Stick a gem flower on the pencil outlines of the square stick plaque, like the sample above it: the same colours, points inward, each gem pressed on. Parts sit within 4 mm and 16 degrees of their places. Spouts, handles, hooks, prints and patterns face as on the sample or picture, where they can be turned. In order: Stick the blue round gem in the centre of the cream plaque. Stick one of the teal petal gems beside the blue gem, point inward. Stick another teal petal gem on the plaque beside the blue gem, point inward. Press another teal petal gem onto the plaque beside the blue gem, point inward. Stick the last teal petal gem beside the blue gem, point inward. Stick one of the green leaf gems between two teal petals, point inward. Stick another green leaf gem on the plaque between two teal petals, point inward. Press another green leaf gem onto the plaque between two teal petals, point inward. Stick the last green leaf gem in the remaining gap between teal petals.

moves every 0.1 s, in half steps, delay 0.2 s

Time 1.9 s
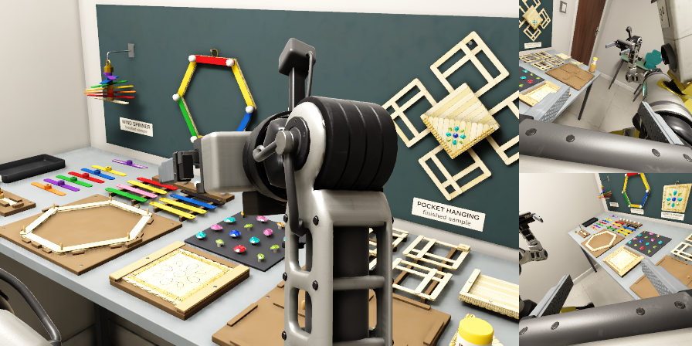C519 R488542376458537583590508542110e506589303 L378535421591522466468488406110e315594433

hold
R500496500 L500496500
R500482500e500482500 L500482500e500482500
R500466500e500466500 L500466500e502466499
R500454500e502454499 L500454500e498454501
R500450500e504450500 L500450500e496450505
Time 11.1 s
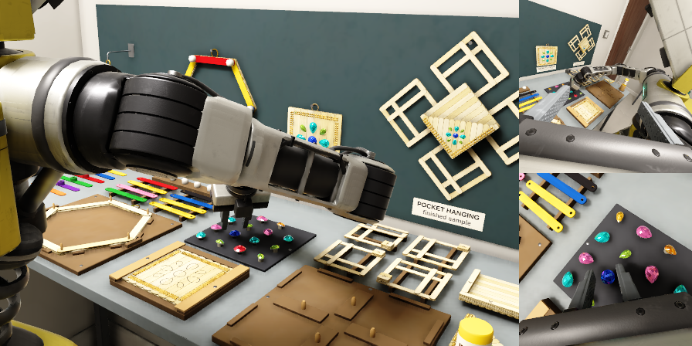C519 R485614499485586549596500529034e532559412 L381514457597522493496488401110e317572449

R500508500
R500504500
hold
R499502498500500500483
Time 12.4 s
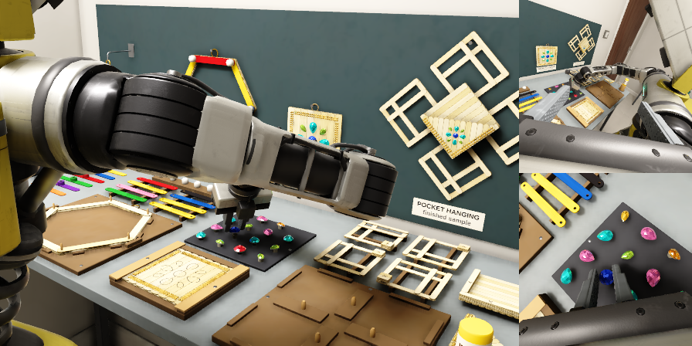C519 R485613498483586548594500533023e533558411 L381514457597522493496488401110e317572449

R462490428500512500500
R458494419500512500500
R456498416498514501500
R455502414498514501500
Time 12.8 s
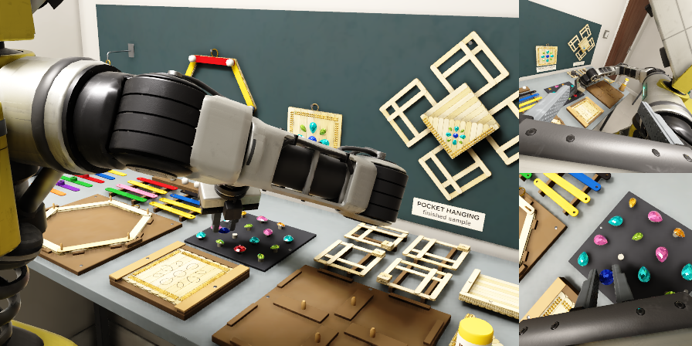C519 R479611487486586549596500527023e535559407 L381514457597522493496488401110e317572449

R456504413500514500500e494522485
R459506421500514500500e491524492
R464508430498512501500e485528493
R471508447497508500500e488524497
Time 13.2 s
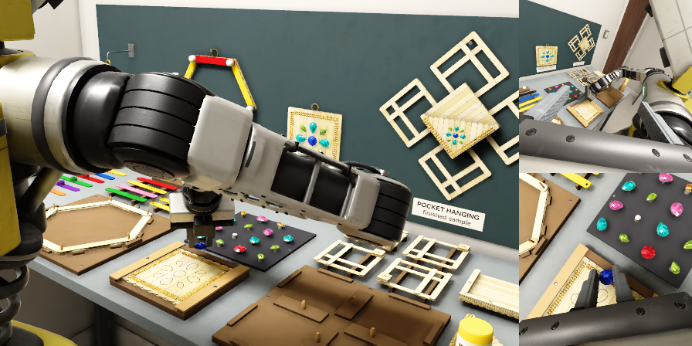C519 R468611466492586551599500516023e535565401 L381514457597522493496488401110e317572449

R481506464499504498500
R491504484500502500500
hold
R500500500
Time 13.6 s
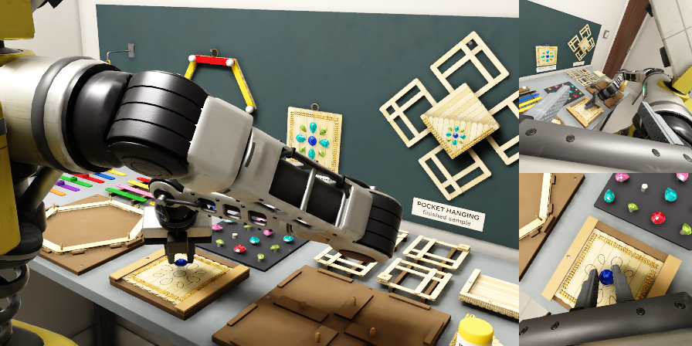C519 R463612456495586551599500510023e532568401 L381514457597522493496488401110e317572449

hold
R500502500
R502510499
R502520499
R500520500
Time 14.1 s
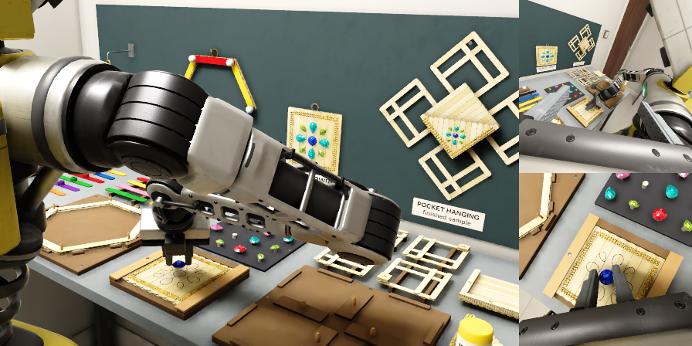C519 R463612456495586551599500510023e532569400 L381514457597522493496488401110e317572449

R500512500
R500508500
R500504500500500500510
R500502500500500500504
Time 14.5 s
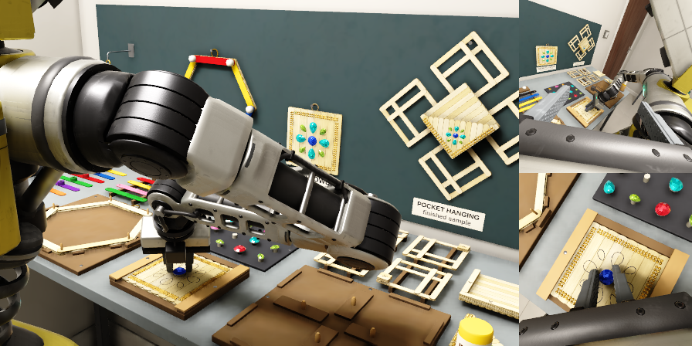C519 R463616456495586551599500510023e532570399 L381514457597522493496488401110e317572449

R500498500
R500488500
R500478500
R500482500
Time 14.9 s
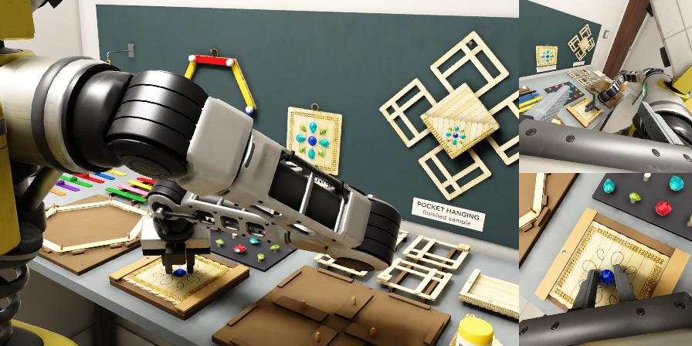C519 R463616455495586550599500510027e532570399 L381514457597522493496488401110e317572449

R500490503500500500473
hold
R500502500
R500506500
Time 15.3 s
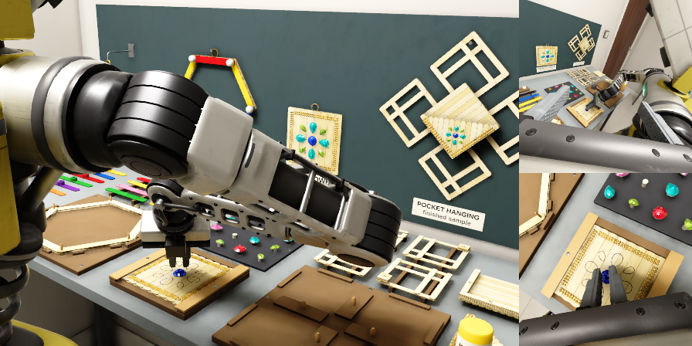C519 R463613456495586551599500510000e532569400 L381514457597522493496488401110e317572449

R500510500
R500512500
R500514500
hold
